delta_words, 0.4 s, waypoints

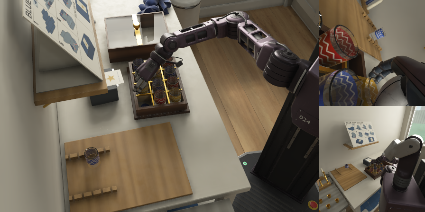R -68 1030 900, -40 92 4, -48 -18 -86, 56, tips 13 7 105, 20 77 106, 5 76 105, -8 34 53, -18 32 48. Base. Camera 1102, 0 79 61, 100 0 0

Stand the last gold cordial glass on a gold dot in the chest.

R left 9 up 36 near 15 cw 1 open 13t499489499i500500500m500500500r500500502l500501502 B500500499
